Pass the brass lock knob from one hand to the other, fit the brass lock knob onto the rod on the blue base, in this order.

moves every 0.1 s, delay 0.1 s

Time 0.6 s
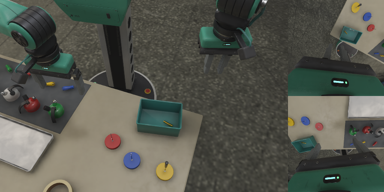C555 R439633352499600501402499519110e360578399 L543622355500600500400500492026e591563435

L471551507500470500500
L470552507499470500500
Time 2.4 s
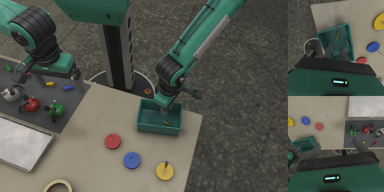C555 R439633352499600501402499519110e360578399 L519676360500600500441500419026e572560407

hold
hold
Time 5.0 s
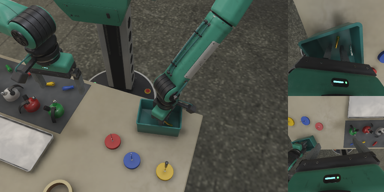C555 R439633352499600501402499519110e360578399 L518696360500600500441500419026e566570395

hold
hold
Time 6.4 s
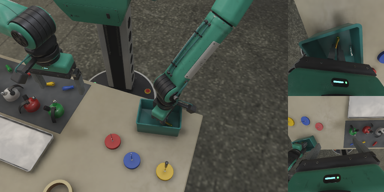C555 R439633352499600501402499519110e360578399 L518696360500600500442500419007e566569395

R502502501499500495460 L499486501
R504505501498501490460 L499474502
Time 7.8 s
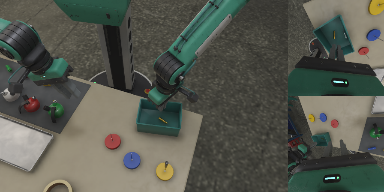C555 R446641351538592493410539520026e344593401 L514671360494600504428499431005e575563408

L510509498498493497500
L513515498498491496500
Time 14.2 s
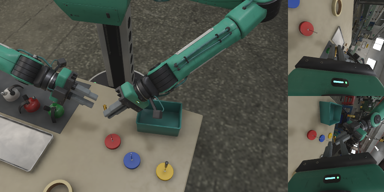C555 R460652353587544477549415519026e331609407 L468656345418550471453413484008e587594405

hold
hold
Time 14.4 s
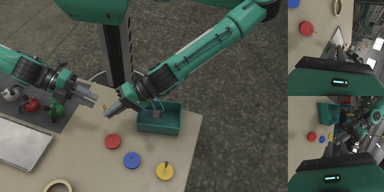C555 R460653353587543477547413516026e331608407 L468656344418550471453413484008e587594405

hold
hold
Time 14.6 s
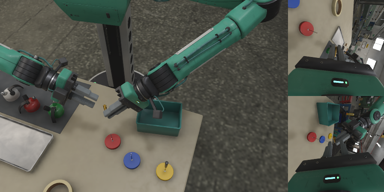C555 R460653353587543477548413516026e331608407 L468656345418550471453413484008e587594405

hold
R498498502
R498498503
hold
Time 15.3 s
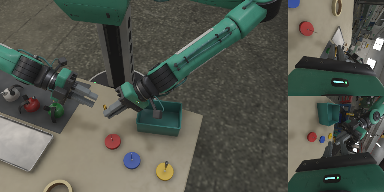C555 R460652354587543477548414516026e331607407 L468656345418550471453413484008e587594405

R505505499501501500500
R510508497502502500500
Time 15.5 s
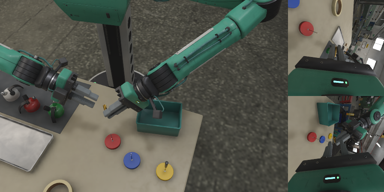C555 R461654353587544477548413515026e332608406 L468656345418550471453413484008e587594405

R513509496
R514509497501501500500
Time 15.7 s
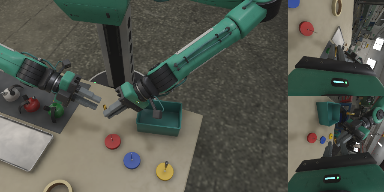C555 R464656352587544476548413514026e335607404 L468656345418550471453413484008e587594405

R513507497
R510504499
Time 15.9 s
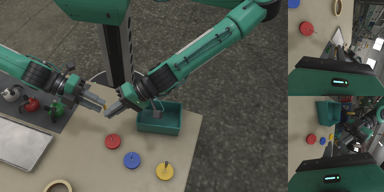C555 R467658351586544476548413513026e338607402 L468656344418550471453413484008e587594405

R506503500
hold
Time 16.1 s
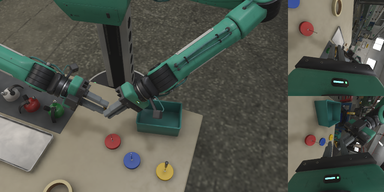C555 R469659351586544476548413513026e340608401 L468656344418550471453413484008e587594405

hold
R499499501
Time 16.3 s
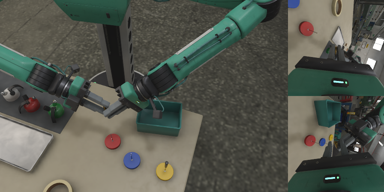C555 R469659351586544476548413513026e340607401 L468656345418550471453413484008e587594405

R499499501500500500483
hold
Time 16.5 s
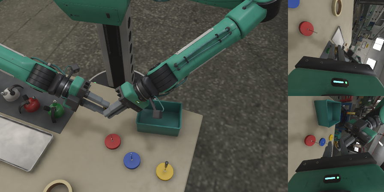C555 R469659351586544476548413513026e340608401 L468656345418550471453413484008e587594405

hold
hold
hold
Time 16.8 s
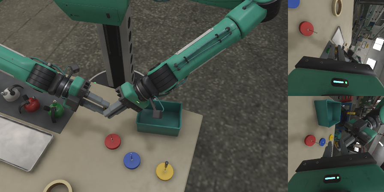C555 R469659351586544476548413513015e340608401 L468656345418550471453413484008e587594405

hold
hold
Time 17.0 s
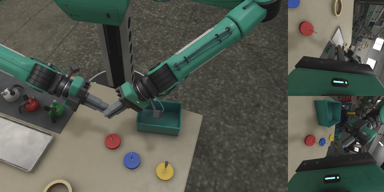C555 R469659351586544476548413513010e340608401 L468656345418550471453413484008e587594405

hold
L499498502500500500518
hold
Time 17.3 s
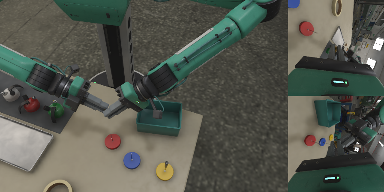C555 R469659351586544476548413513010e340608401 L468656345418550471453413484020e587594405

hold
hold
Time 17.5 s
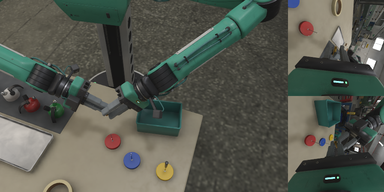C555 R469659351586544476548413513010e340608401 L468656345418550471453413484026e587594405

L501498502
L505495503
L513491506500500499500e506495511
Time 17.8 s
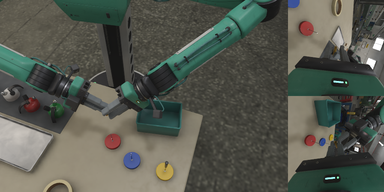C555 R469659351586544476548413513010e340608401 L469656345418550471453413484026e588594406

L522486509500499498500
R500498502500501500500 L527482510500496496500e512485525
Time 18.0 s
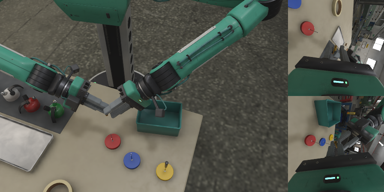C555 R469659350586544476548413513010e340608401 L472654346419550471452414483026e590592411

R501498500502502500500 L528483509501493492500e510477525
R501499499504503499500 L527485509501490490500e506474523
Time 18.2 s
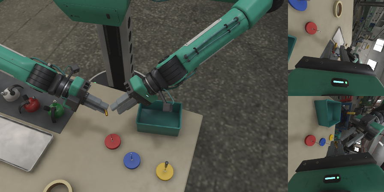C555 R469659351586544475548413512010e341606401 L478650348421553469450415482026e593587417

R502500497508506498500 L527486508501488487500e505473523
R504499494513510496500 L530485508501485484500e503476522
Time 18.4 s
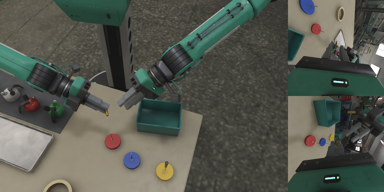C555 R469659350586545475548412507010e342604401 L484648350428559463445419477026e595582422

R507498491518513495500 L529485507501484484500e502480519
R508499489522516494500 L523488505500486488500
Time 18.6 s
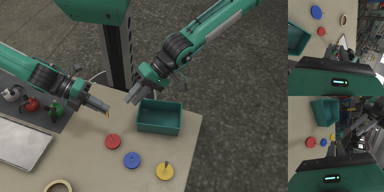C555 R470659348585545473545411493010e346600399 L490645351440567456439426470026e596579427

R509499488523517493500 L513493503500492492500
R508500487523518492500 L505497501
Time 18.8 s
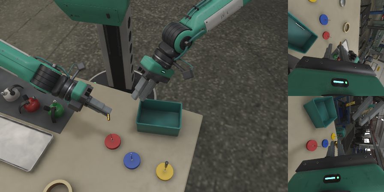C555 R472659345584546470539412473010e351595398 L495643352449571451437431464026e596577429

R507500486523518492500 L500499500500499499500
R508499487523518492500 L499499501
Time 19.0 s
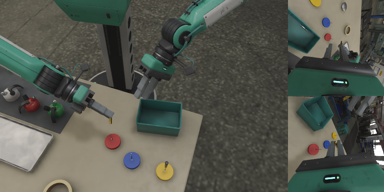C555 R474659342582546467529416453010e355591397 L495643352451572451436432464026e595576429

R508499488523518491500
R508499488522518491500
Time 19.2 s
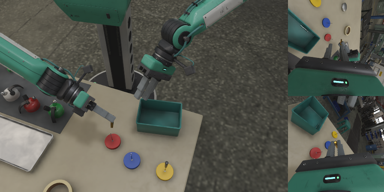C555 R476659339581547464516424437010e360588396 L495643351451572451436432463026e596576429

R508500488522518490500
R508499488522518490500
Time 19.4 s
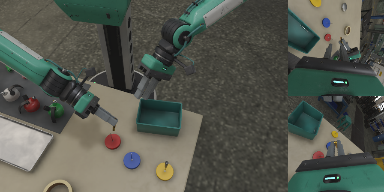C555 R478659336579548461502435424010e364586396 L495642352451572451436432463026e596576429

R507499488521518490500
R508498488520518489500
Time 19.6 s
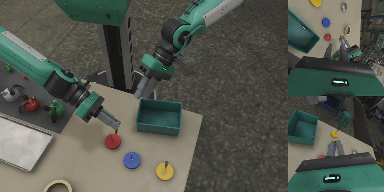C555 R480659333577549459486449415010e368585395 L495643352451572451436432463026e595576429

R508499488521518488500
R508500487521518488500
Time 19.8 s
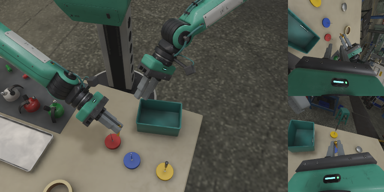C555 R482659331575549456471464411010e372585395 L495643352451572451436432463026e595576429

R508501487519517489500
R510502486516515490500
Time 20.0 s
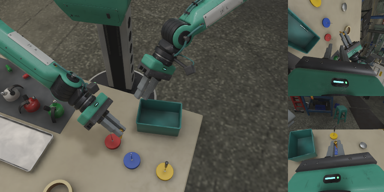C555 R484660327573549454457482412010e375585394 L495643352451572451436432463026e595576429

R510505487512511492500
R509512489507506496500
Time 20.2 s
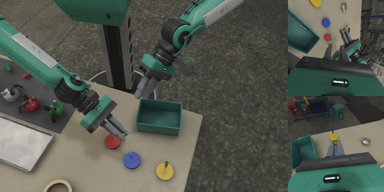C555 R486660324572550452447495415010e379586393 L495642352451572451436432463026e595576429

R507517492503503498500
R506519495
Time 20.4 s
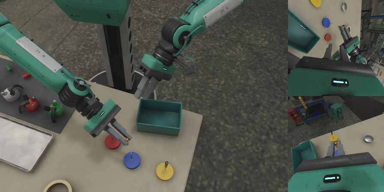C555 R488664322571550451444499417010e382590392 L495643352451572451436432463026e595576429

R504517498
R502511499
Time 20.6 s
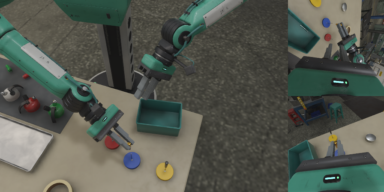C555 R490668320571550451443500418010e383594391 L495643352451572451436432463026e595576429

R500506500
hold
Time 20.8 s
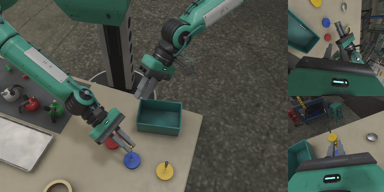C555 R490670320571550451443500418010e383596391 L495643352451572451436432463026e595576429

hold
hold
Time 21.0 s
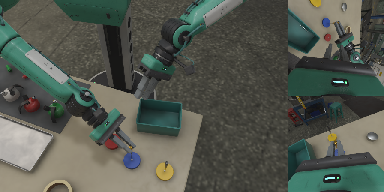C555 R490671320571550451443500418010e383596391 L495642352451572451436432463026e595576429

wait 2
R499501501
R499503501
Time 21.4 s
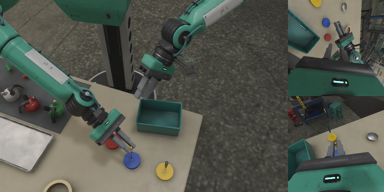C555 R490671320571550451443500418010e383596391 L495643352451572451436432463026e595576429

R499504501
R499504501501500500500
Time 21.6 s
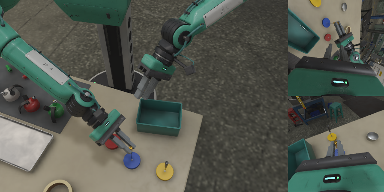C555 R490672320571550451443500418010e383597391 L495643352451572451436432463026e595576429

R499504502
R499504502
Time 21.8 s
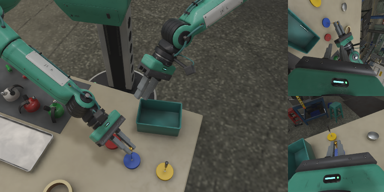C555 R490673320571550451443501418010e383598391 L495643352451572451436432463026e595576429

R499505501
R499504501499500500495
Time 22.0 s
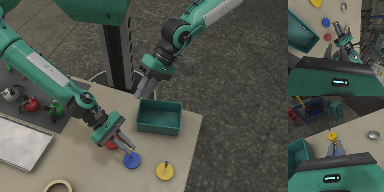C555 R490674320571551451443501418010e383599391 L495643352451572451436432463026e595576429

R499504501499500500495
R499504501500500500495
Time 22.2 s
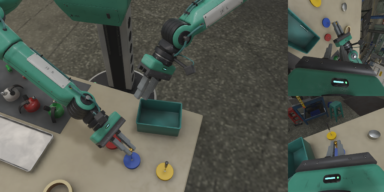C555 R490675320571550451443500418009e383600391 L495643352451572451436432463026e595576429

R499504501
R499504501
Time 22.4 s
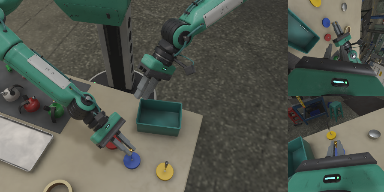C555 R490677320571550451444500417009e383601391 L495642352451572451436432463026e595576429

R499504501
R499503501
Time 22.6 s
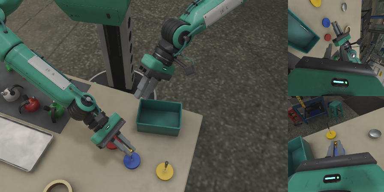C555 R490678320571550451443500417009e383602390 L495642352451572451436432463026e595576429

R499502501
hold
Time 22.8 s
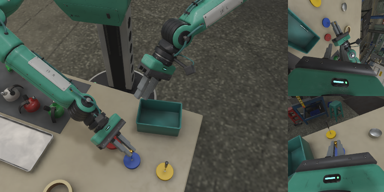C555 R490678320571550451444500417009e383603390 L495642352451572451436432463026e595576429

R499502501
hold
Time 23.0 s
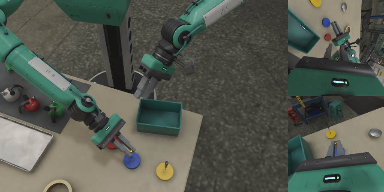C555 R490678320572550451443500418009e383603390 L495642352451572451436432463026e595576429

R499499501500500500500
hold
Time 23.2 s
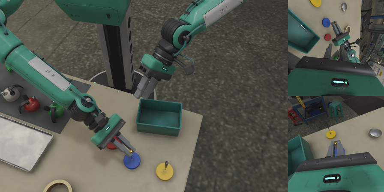C555 R490678320572550451443501418009e383603390 L495643352451572451436432463026e595576429

hold
hold
hold
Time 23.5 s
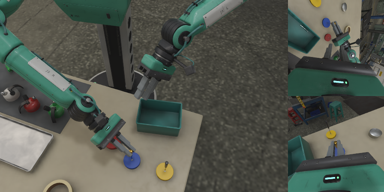C555 R490678320572550451444501417009e383603390 L495643352451572451436432463026e595576429

hold
R499499501500500500517
hold
